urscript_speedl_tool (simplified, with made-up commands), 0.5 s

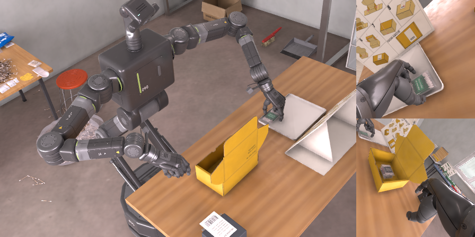R -136 1212 1042, 18 98 -2, 98 -18 -9, 39, tips 15 9 124, 15 84 125, 6 44 74, -10 40 66, -22 39 59. L 298 1360 1488, -5 100 4, -74 -6 67, 47, tips 15 -4 124, 15 -87 125, 6 -43 74, -10 -40 66, -21 -39 59. Base. Camera 1381, -8 66 74, 99 11 0

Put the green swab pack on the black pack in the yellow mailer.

right: speedl(in_tool([0.000, -0.001, 0.000, 0.00, 0.00, 0.00]), a=5)
right: rq_move(151)
right: set_thumb([0.000, 0.000, 0.000])
right: set_index([0.000, 0.000, 0.000])
right: set_middle([0.000, 0.000, 0.000])
right: set_ring([0.000, 0.000, 0.000])
right: set_little([0.000, 0.000, 0.000])
left: speedl(in_tool([0.000, 0.006, 0.001, 0.00, 0.00, 0.00]), a=5)
left: rq_move(143)
left: set_thumb([0.000, -0.005, 0.002])
left: set_index([0.000, 0.000, 0.000])
left: set_middle([0.000, 0.000, 0.000])
left: set_ring([0.000, 0.000, 0.000])
left: set_little([0.000, 0.000, 0.000])
set_base([0.000, 0.000, 0.000])
